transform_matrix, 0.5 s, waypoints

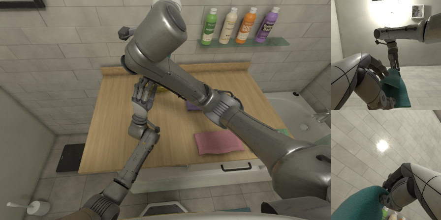R 636 -16 1423, 78 -13 -61, 60 -10 79, 5, tips 17 43 133, 25 65 135, 7 62 135, -11 58 131. L 577 28 1185, 71 -49 50, 41 -28 -87, 55, tips 13 -15 134, 25 -86 135, 7 -86 136, -11 -87 131. Base. Head -5 52. Camera 130 26 1590, 61 -7 -79, -8 -100 2
right matrix: 0.165 0.604 0.780 0.636 0.986 -0.097 -0.134 -0.016 -0.005 0.791 -0.612 1.423; gripper: 0.005; thumb: 0.017 0.043 0.133; index: 0.025 0.065 0.135; middle: 0.007 0.062 0.135; ring: -0.011 0.058 0.131
left matrix: -0.567 0.412 0.713 0.577 -0.824 -0.285 -0.490 0.028 0.001 -0.865 0.501 1.185; gripper: 0.055; thumb: 0.013 -0.015 0.134; index: 0.025 -0.086 0.135; middle: 0.007 -0.086 0.136; ring: -0.011 -0.087 0.131
base: 0.000 0.000 0.000
head: -0.085 0.908

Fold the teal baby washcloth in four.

right matrix: 0.166 0.604 0.780 0.639 0.986 -0.098 -0.134 -0.018 -0.004 0.791 -0.612 1.423; gripper: 0.000; thumb: 0.017 0.052 0.130; index: 0.023 0.056 0.132; middle: 0.007 0.060 0.133; ring: -0.011 0.059 0.131
left matrix: -0.568 0.411 0.713 0.578 -0.823 -0.284 -0.492 0.028 0.000 -0.866 0.499 1.185; ring: -0.012 -0.087 0.131
